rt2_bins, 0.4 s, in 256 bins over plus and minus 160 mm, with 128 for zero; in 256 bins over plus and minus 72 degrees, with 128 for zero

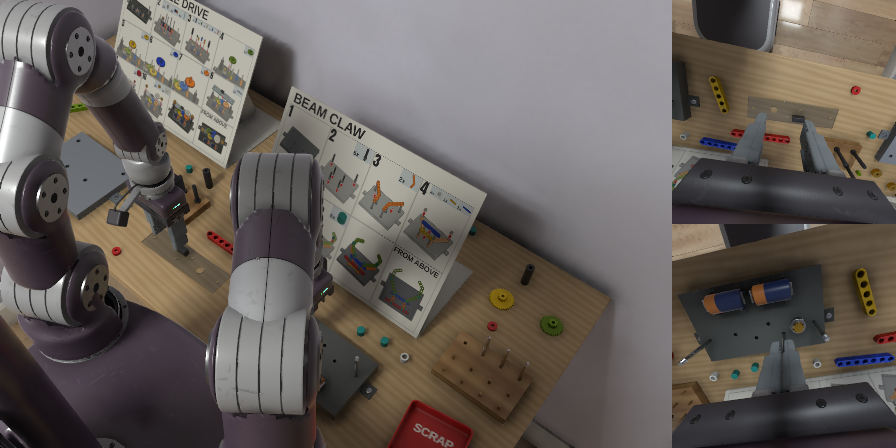R 341 29 88, 0 0 -100, 1 100 0, 5. L 289 299 132, -1 -1 -100, 0 100 -1, 45. Base. Camera -68 -377 1029, 49 40 -78, 64 -77 0

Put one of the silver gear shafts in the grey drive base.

0 128 128 121 128 128 128 254 128 128 128 128 128 128 133 128 128 128
